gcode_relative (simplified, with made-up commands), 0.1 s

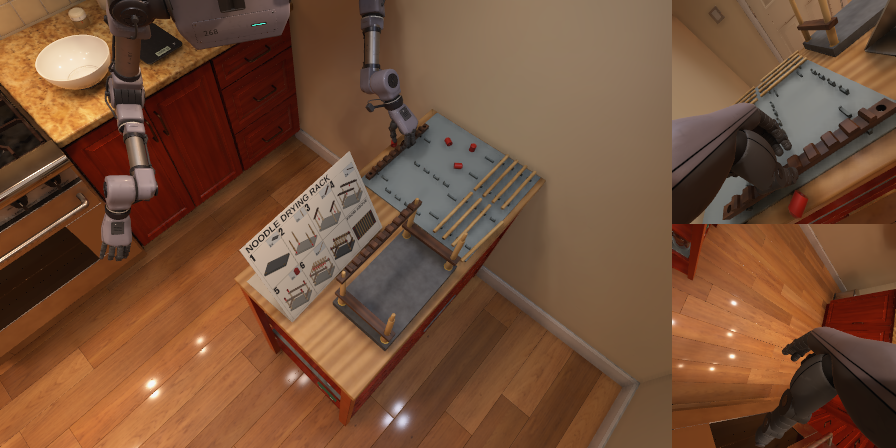R 299 -495 46, -40 -46 -79, 91 -8 -41, 96, tips 15 -12 123, 26 105 124, 5 106 125, -16 106 122, -40 102 103. L 191 463 66, 0 0 -100, -87 -50 0, 25, tips 15 -27 124, 22 -66 125, 5 -67 126, -11 -40 66, -27 -38 59. Base. Camera 1091 -29 1204, -49 14 -86, 28 96 0

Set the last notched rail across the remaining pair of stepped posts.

T2 G91 G1 X0.0 Y0.0 Z0.0 A0.0 B0.0 C0.0 S24.6
